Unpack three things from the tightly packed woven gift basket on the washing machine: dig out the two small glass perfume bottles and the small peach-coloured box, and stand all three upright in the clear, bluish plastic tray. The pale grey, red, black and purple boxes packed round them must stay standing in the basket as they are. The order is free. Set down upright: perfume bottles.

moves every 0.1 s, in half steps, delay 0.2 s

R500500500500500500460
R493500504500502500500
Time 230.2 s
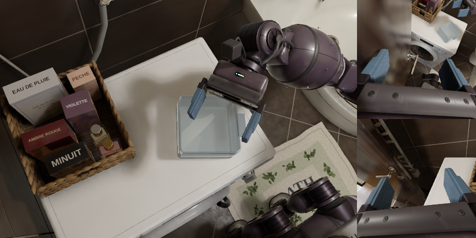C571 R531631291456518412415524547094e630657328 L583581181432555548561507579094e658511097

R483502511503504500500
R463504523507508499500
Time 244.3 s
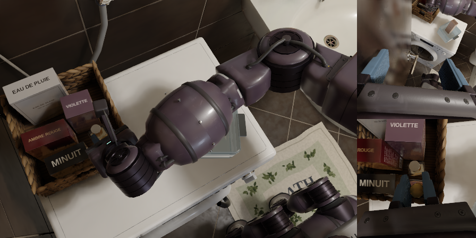C571 R476669296462576552581500559022e563622323 L583581181432555548561507579094e658511097

R510422501
R530432504
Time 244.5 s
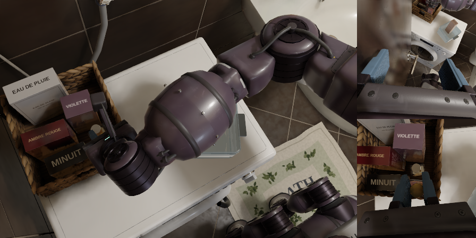C571 R476661296462576552581500559022e562617325 L583581181432555548561507579094e658511097

R554446509
R581468513500502500500
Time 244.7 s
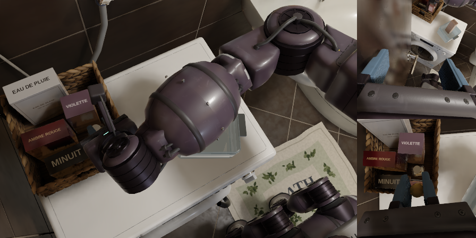C571 R477653296462577552581500559022e562613327 L583581181432555548561507579094e658511097

R596486514499504499500
R606498516500504497500
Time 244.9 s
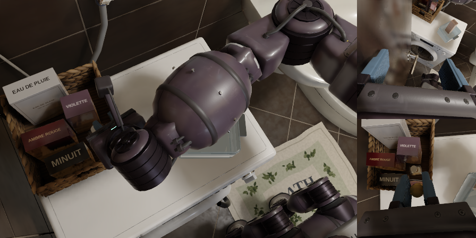C571 R482647297462576552581500559022e564609331 L583581181432555548561507579094e658511097

R606500516501504499500
R607502517500504500500
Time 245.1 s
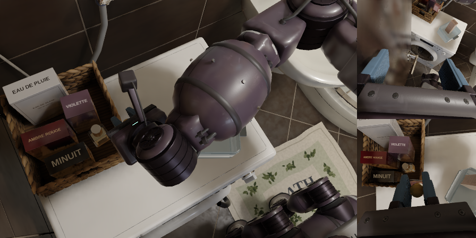C571 R492645298462577552581501558022e569604336 L583581181432555548561507579094e658511097

R606504516499504499500
R603508516499506499500e559472537
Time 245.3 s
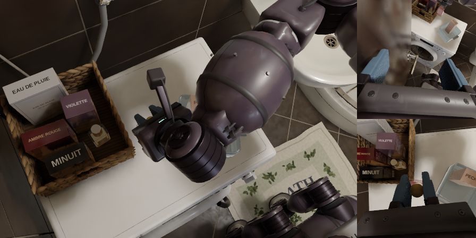C571 R502645300463577553582500557022e575599341 L583581181432555548561507579094e658511097

R596516514e549472527
R576538512501504499500e531472517
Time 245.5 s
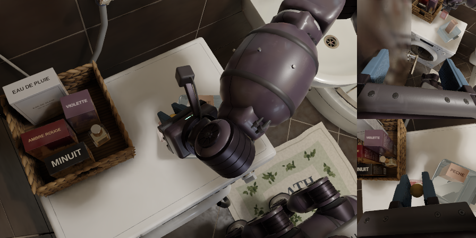C571 R513645301463577553582501557022e581594345 L583581181432555548561507579094e658511097

R549554507e514490506
R524552504
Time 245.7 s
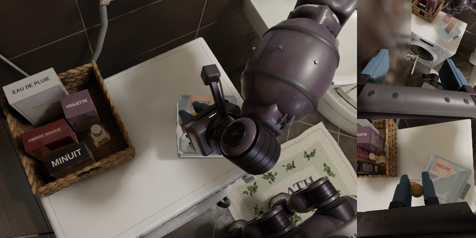C571 R523646303464577553583501555022e587592348 L583581181432555548561507579094e658511097

R507536501
R503518500
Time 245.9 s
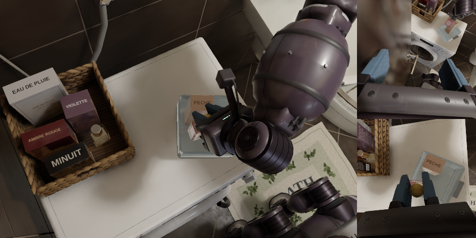C571 R529651303465576554584500555022e588590349 L583581181432555548561507579094e658511097

hold
hold
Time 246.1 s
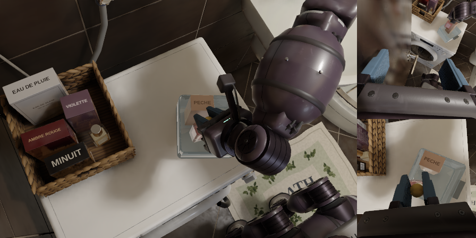C571 R530656304465577554584500554022e589593349 L583581181432555548561507579094e657511097

hold
R500512500
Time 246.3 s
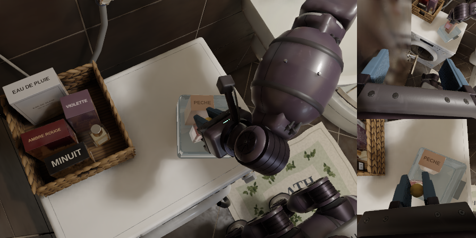C571 R530656304465577554584500554022e589593349 L583581181432555548561507579094e658511097

R500526500
R500546500
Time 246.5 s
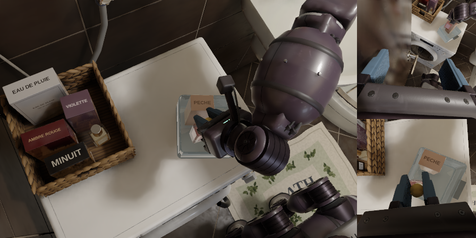C571 R530657304465577554584500554022e589594349 L583581181432555548561507579094e658511097

R499562499
R499570499499500501500
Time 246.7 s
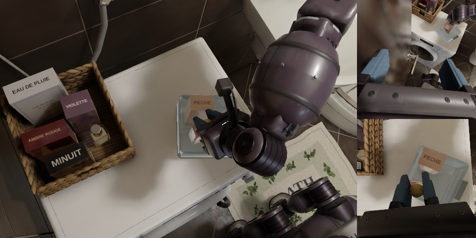C571 R530661304465577554584500554022e589598349 L583581181432555548561507579094e658511097

R499564499
R500548500
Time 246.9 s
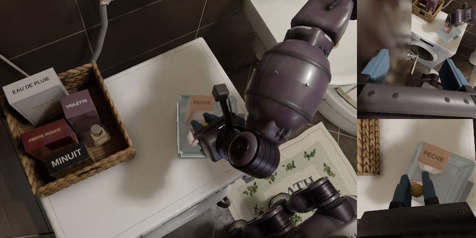C571 R530667303465577554584500554022e589601348 L583581181432555548561507579094e658511097

R500532500
R501522499
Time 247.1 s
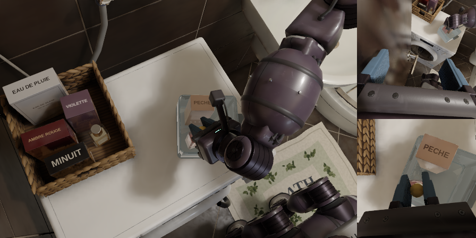C571 R530674303465577554584500554022e589607347 L583581181432555548561507579094e658511097

R500516500500500500515
R500510500
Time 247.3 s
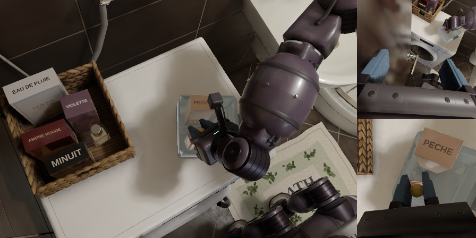C571 R530677304465577554584500554022e590610347 L583581181432555548561507579094e658511097

hold
hold
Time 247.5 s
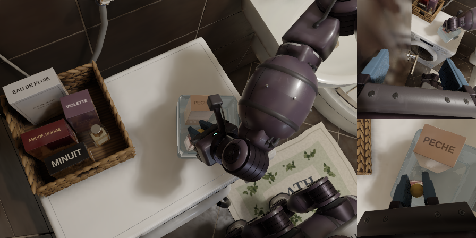C571 R530678303465577554584500554023e590611347 L583581181432555548561507579094e658511097

hold
hold
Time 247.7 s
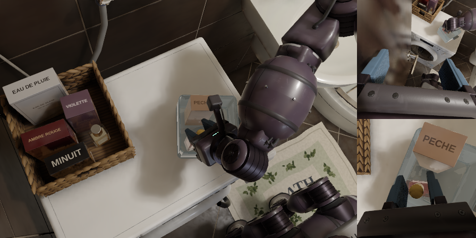C571 R530678304465577554584500554037e590611346 L583581181432555548561507579094e658511097

R500486500
R497470500
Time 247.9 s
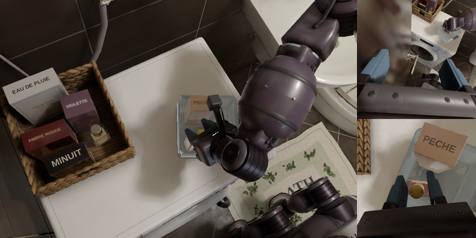C571 R530678303465577554584500554037e590611346 L583581181432555548561507579094e657511097

R492446500e489456506
R482432499e483450503
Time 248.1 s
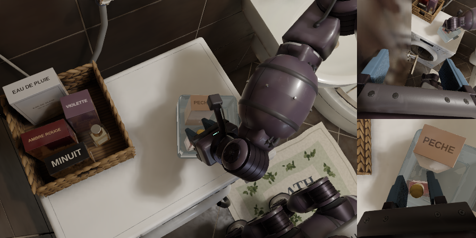C571 R530677303465577554584500554037e590611347 L583581181432555548561507579094e657511097

R449442500503500500500e472464494
R417466501504498501500e462496481
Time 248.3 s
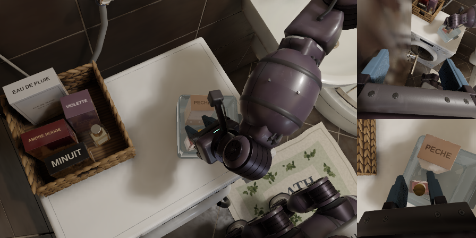C571 R529670303465577554584501554037e589607347 L583581181432555548561507579094e658511097

R394486501e455522472
R387496500503496503500e455538466
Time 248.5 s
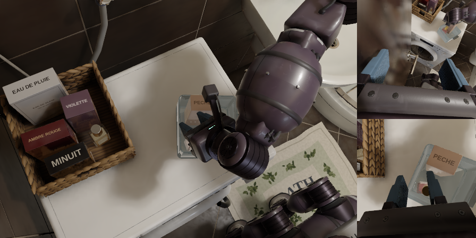C571 R523665303465576554584500554037e586603347 L584580181432555548561507579094e658511097

R384496500504496504500
R385498501504496504500
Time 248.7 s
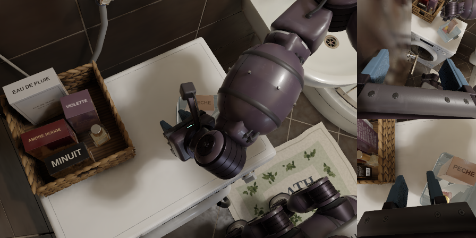C571 R511664304464576555583500555037e582605344 L583581181432555548561507579094e658511097

R384498500504496504500
R384500500504496504500
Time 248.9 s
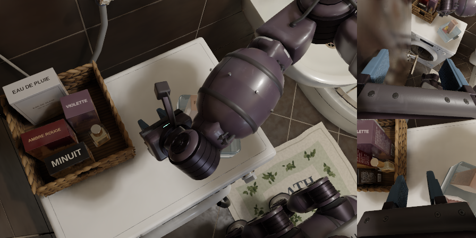C571 R500664304462574555583500556037e577609340 L583581181432555548561507579094e658511098

R393502500506496503500
R404506500504496504500
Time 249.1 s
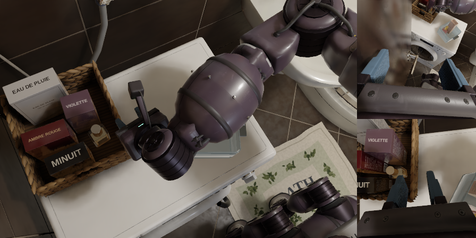C571 R488664304461573556582500557037e571612335 L583581181432555548561507579094e658511097

R432510500
R462514498501498501500
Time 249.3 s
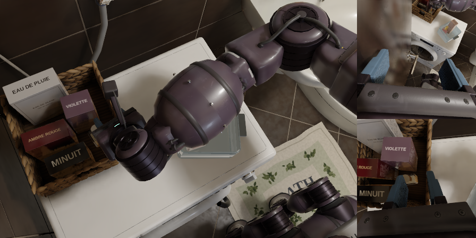C571 R477664304460572557581499558037e566616329 L583581181432555548561507579094e658511098

R484510499
R496506499
